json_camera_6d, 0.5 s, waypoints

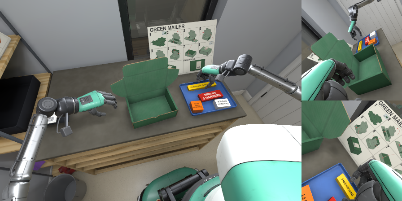R 280 -92 739, -1 55 83, -61 -66 43, 23, tips 15 20 125, 15 73 125, 6 43 74, -10 41 66, -21 39 60. L -183 41 600, 28 36 89, -80 61 1, 43, tips 15 -18 124, 21 -76 125, 4 -76 125, -12 -76 121, -27 -78 110. Base. Camera 679, 1 -55 -84
{"right": {"position": [0.280, -0.092, 0.739], "rotation": [-0.790, 0.505, -0.347, -0.613, -0.663, 0.431], "gripper": 0.023, "thumb": [0.015, 0.020, 0.125], "index": [0.015, 0.073, 0.125], "middle": [0.006, 0.043, 0.074], "ring": [-0.010, 0.041, 0.066], "little": [-0.021, 0.039, 0.060]}, "left": {"position": [-0.183, 0.041, 0.600], "rotation": [0.536, 0.709, -0.458, -0.795, 0.606, 0.008], "gripper": 0.043, "thumb": [0.015, -0.018, 0.124], "index": [0.021, -0.076, 0.125], "middle": [0.004, -0.076, 0.125], "ring": [-0.012, -0.076, 0.121], "little": [-0.027, -0.078, 0.110]}, "base": [0.000, 0.000, 0.000]}

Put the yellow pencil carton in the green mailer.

{"right": {"position": [0.323, -0.114, 0.809], "rotation": [-0.977, 0.174, -0.125, -0.214, -0.816, 0.537], "gripper": 0.022, "thumb": [0.015, 0.021, 0.124], "index": [0.015, 0.073, 0.125], "middle": [0.006, 0.043, 0.074], "ring": [-0.010, 0.041, 0.066], "little": [-0.021, 0.039, 0.060]}, "left": {"position": [-0.183, 0.041, 0.600], "rotation": [0.536, 0.709, -0.458, -0.795, 0.606, 0.007], "gripper": 0.043, "thumb": [0.015, -0.019, 0.124], "index": [0.021, -0.076, 0.125], "middle": [0.004, -0.076, 0.125], "ring": [-0.012, -0.076, 0.121], "little": [-0.027, -0.078, 0.110]}, "base": [0.000, 0.000, 0.000]}
